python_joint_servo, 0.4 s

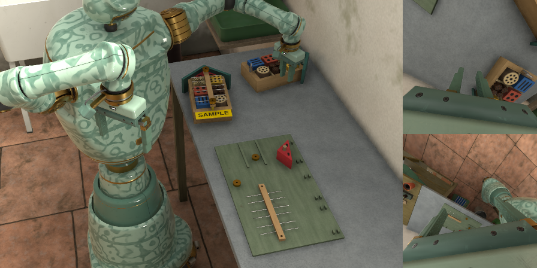R joints 148 42 -113 87 -103 135 -113, 440 -261 456, -1 0 -100, -96 -26 1, 110. L joints 118 105 -113 107 119 -109 -59, 304 561 134, -1 1 -100, -99 15 1, 29. Torso joints 349. Base. Camera 1196 -760 1262, -53 52 -67, 71 70 -2
right.servo_j([2.581, 0.725, -1.964, 1.512, -1.806, 2.352, -1.969])
right.gripper.move(0.110)
left.servo_j([2.055, 1.824, -1.976, 1.874, 2.076, -1.901, -1.037])
left.gripper.move(0.029)
torso.move(0.349)
base.move(0.000, 0.000, 0.000)

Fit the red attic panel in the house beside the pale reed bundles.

right.servo_j([2.580, 0.726, -1.964, 1.512, -1.806, 2.351, -1.970])
left.servo_j([2.000, 1.585, -2.003, 1.929, 2.074, -1.771, -1.025])
